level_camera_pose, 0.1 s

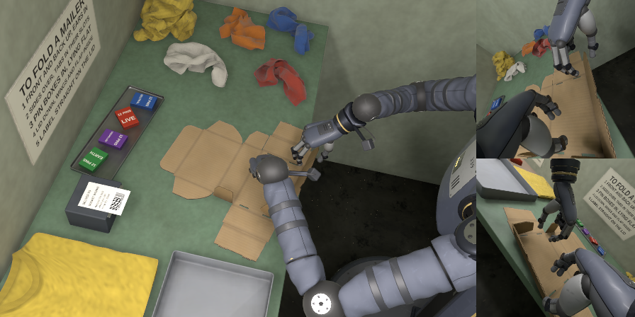R 289 1158 872, -7 100 -1, -99 -7 -15, 46, tips 14 16 125, 24 77 126, 6 77 125, -10 40 66, -22 39 60. L 167 1166 785, 0 100 -4, 0 -4 -100, 36, tips 15 -21 124, 24 -72 125, 6 -72 125, -10 -40 66, -21 -39 60. Base. Camera 1246, 6 80 60, 100 -7 0
R572789468493600499401493485046t500500500i500500500m500500500r500500500l500500500 L542791446500600496500496400036t500500500i500500500m500500500r500500500l500500500 B500500500

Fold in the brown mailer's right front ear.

R578790468492600499400492499046t500501500 L544799451499600496486496401036i500500501
